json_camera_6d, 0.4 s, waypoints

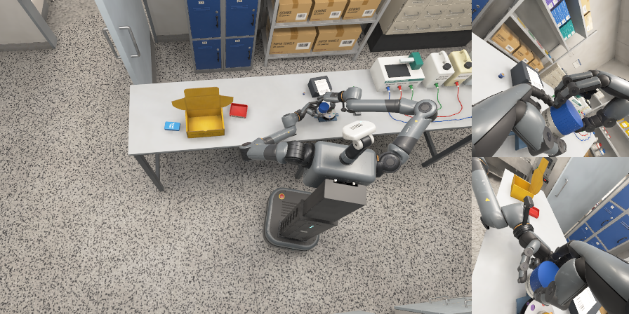R 531 -302 1839, -4 38 92, -84 -51 18, 48, tips 24 14 124, 27 80 125, 6 77 124, -14 43 57. L 521 -286 1877, 99 16 0, -14 85 -52, 45, tips 17 -5 123, 27 -89 125, 6 -44 68, -13 -42 59. Base. Camera 2639, 3 -38 -93
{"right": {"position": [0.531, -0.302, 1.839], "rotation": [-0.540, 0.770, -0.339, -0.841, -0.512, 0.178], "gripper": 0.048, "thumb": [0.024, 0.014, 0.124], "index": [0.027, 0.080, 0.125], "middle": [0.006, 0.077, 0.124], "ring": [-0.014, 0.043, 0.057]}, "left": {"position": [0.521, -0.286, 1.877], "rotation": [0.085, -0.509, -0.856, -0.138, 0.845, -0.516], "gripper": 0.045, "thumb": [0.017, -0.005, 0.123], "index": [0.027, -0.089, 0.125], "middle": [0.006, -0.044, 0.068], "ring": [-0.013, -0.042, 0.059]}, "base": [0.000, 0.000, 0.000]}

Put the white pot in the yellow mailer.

{"right": {"position": [0.531, -0.303, 1.838], "rotation": [-0.539, 0.771, -0.338, -0.841, -0.511, 0.178], "gripper": 0.033, "thumb": [0.023, 0.057, 0.110], "index": [0.024, 0.057, 0.120], "middle": [0.005, 0.060, 0.119], "ring": [-0.013, 0.043, 0.057]}, "left": {"position": [0.498, -0.289, 1.877], "rotation": [0.085, -0.510, -0.856, -0.137, 0.845, -0.517], "gripper": 0.051, "thumb": [0.016, 0.001, 0.123], "index": [0.027, -0.092, 0.125], "middle": [0.006, -0.043, 0.074], "ring": [-0.013, -0.041, 0.066]}, "base": [0.000, 0.000, 0.000]}
